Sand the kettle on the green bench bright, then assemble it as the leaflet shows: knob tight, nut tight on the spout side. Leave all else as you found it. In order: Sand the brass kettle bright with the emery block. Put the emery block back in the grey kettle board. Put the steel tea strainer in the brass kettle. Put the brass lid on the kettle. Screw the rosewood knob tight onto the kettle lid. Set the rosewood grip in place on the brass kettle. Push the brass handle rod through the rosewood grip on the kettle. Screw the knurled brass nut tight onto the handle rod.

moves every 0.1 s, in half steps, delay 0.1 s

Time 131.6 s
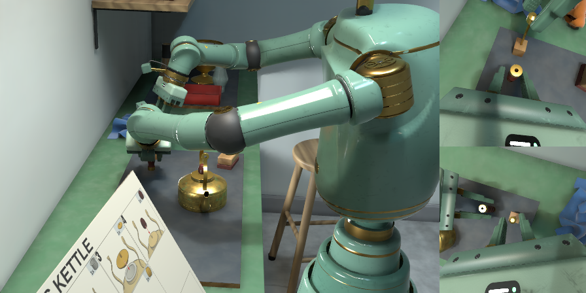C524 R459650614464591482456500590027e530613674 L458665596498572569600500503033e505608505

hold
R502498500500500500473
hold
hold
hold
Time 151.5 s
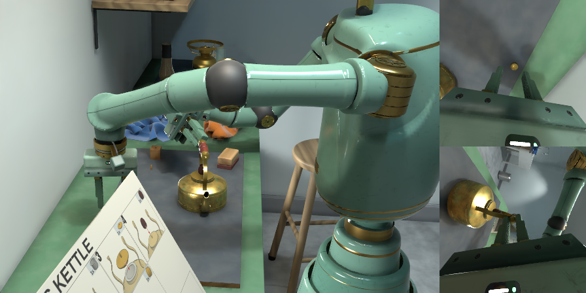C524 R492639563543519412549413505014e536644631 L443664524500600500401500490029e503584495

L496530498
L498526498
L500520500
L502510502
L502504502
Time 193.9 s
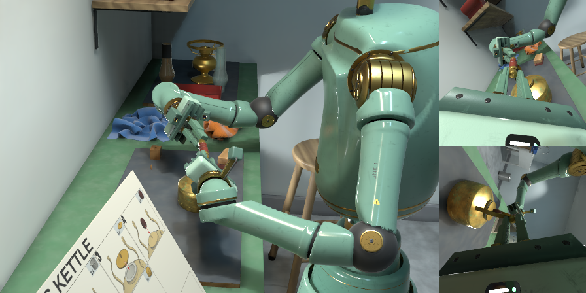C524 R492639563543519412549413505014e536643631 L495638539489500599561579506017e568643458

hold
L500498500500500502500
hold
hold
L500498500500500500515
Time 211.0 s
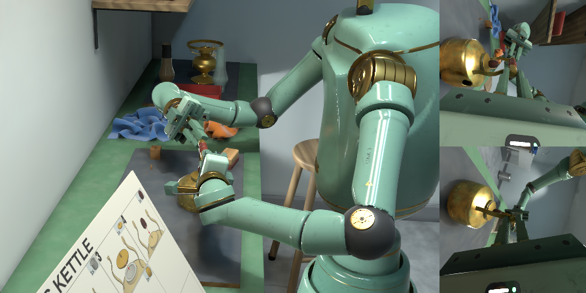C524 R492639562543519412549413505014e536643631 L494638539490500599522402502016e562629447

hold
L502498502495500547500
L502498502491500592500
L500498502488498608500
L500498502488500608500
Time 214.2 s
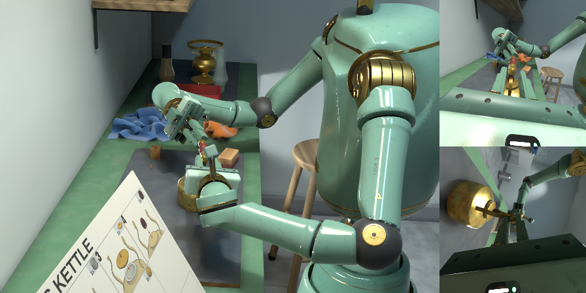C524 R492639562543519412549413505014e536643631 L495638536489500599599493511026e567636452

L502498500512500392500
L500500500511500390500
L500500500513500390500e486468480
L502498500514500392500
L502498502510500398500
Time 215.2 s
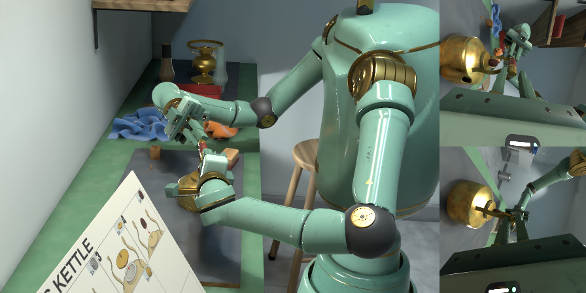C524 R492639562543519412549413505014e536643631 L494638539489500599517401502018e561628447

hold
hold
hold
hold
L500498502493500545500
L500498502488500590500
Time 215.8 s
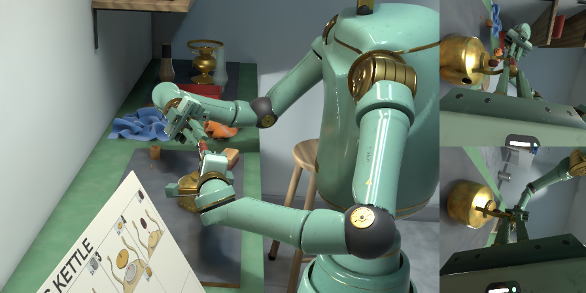C524 R492639562543519412549413505014e536643631 L494638539489500599529404504017e562629447

L500498502488500608500
L502498502488500608500
L502498502488500608500
L502498502488502608500
L500498502488500608500
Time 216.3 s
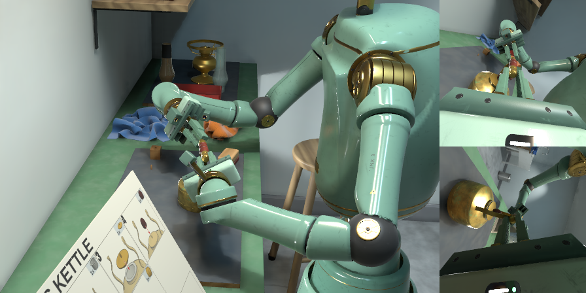C524 R492639562543519412549413505014e536643631 L495638539489500599596475510017e565636452

L500500502488500608500
L500500502486500608500
L500500502486500608500
L500498502488500608500
L500498502490500600500
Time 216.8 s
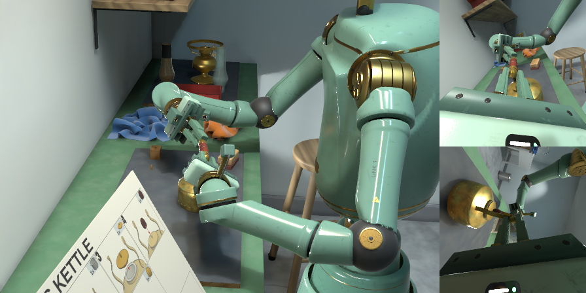C524 R492639562543519412549413505014e536643631 L495638539489500599578561508018e567640456

L500498502493500563500
hold
hold
hold
L502498502500500500515
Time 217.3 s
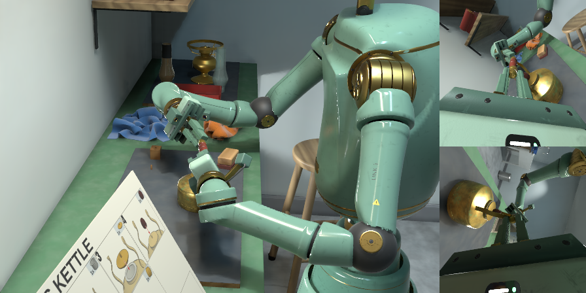C524 R492639562543519412549413505014e536643631 L494638539489500599550586505017e568643458

L502498502500500500507
hold
hold
L500500500
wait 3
L502498502503500477504
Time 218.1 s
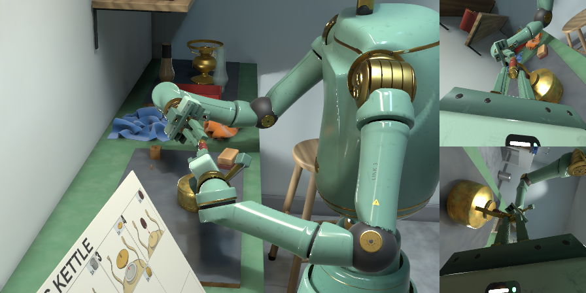C524 R492639562543519412549413505014e536643631 L494638539489500599550586505024e568643458

L502498502506500451500
L500500502508500427500
L500500500510500410500
L500498500510500412500
L502498500508500427472
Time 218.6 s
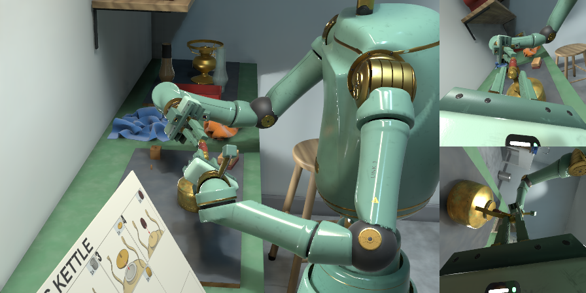C524 R492639562543519412549413505014e536643631 L494638540489500599590543510028e566640455

L502500500505500457500
hold
L502500500500500498500
hold
hold
L500500500499500510500
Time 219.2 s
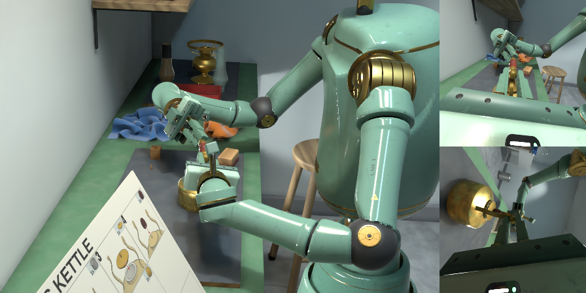C524 R492639562543519412549413505014e536643631 L494638540489500599598517511017e566639454

L500500500497500523500
L500500500495500529500
L500498500497500529500
L500500500501500494500
hold
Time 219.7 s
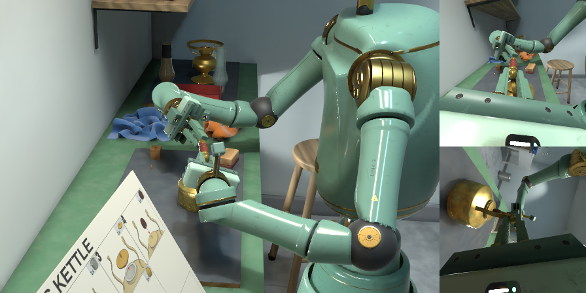C524 R492639562543519412549413505014e536643631 L494638540490500599593534510017e566639455

hold
L502498500
hold
L502498500500500502500
L502498500497500512500
L500498500497500525500
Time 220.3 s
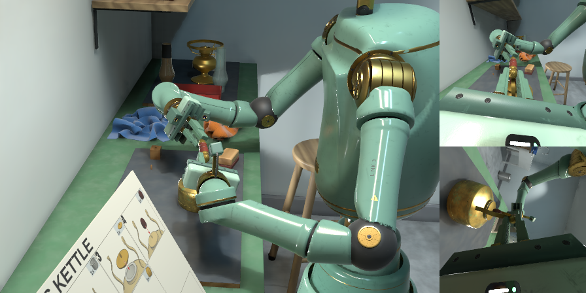C524 R492639562543519412549413505014e536643631 L494638540490501599595531510017e566639455

L500498500497500529500
L502500500501500490500
hold
hold
hold
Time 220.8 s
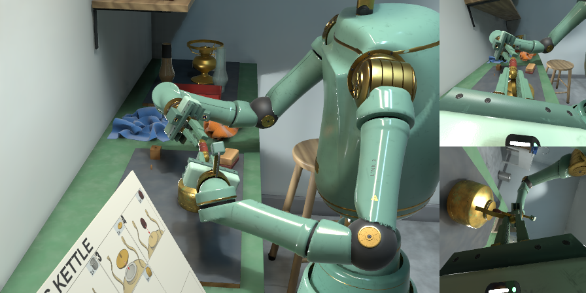C524 R492639562543519412549413505014e536643631 L494638540490501599594532510016e566639455

hold
R502498500500500500514 L502500500500500498514
L502500500500500498508
L500500500500500500500
hold
R500500500
hold
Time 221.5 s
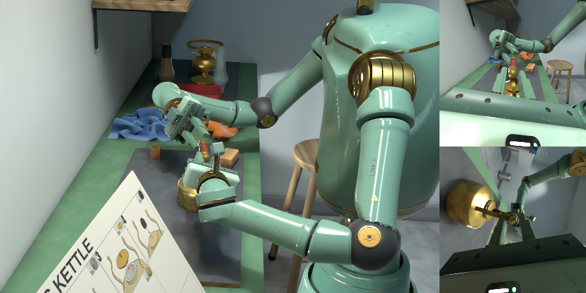C524 R492639562543519412549413505028e536643631 L494638540490501599595531510024e566639455

hold
R497496510 L502498486
R491494523500500500503 L505496471498500500505
R486486534504502504500 L503490459488496499500
R485478540513508509510 L501480456473490497508
R488464538526514517500 L499470460457484495500
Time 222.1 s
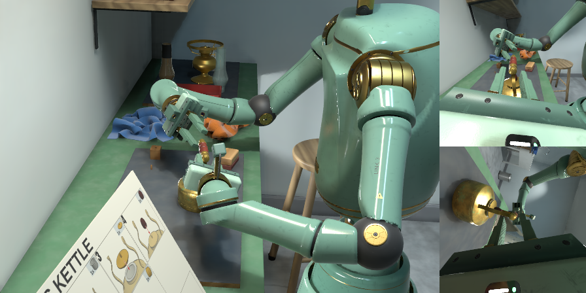C524 R490637568542522412551414502038e534642636 L495637533487507599595531510037e569632448

R492454535539520524508 L496460466445480494508
R494448535543524527500 L494456468441480495500
R494450533541524525503 L494456468441480495505
R495460527530518519500 L497462472451482494500
R498472518520510512500 L497472478465486496500
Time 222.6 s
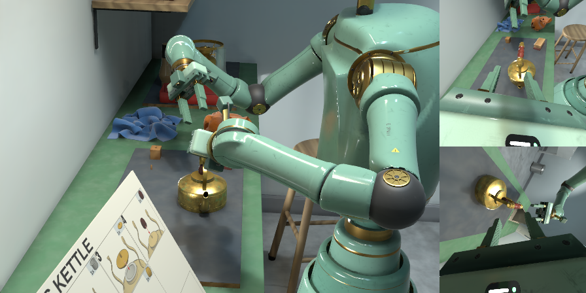C524 R487624577516559420564433463050e530635646 L493626524472555579594532511050e564600434

R499486508511504507500 L498486486482492498500
hold
hold
hold
hold
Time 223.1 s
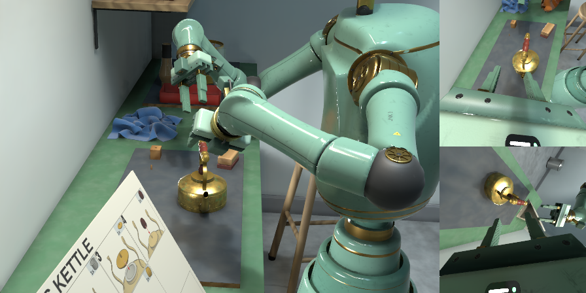C524 R487622579511564424565438457050e529633647 L493624521469564570594532512050e563598434

L500498500
hold
hold
hold
hold
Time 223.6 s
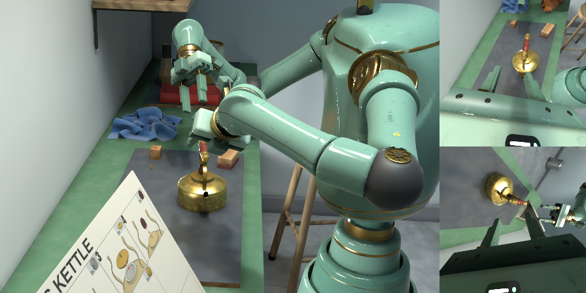C524 R487622579511564424565438457050e529633647 L493624521469564570594532512050e563598434

done
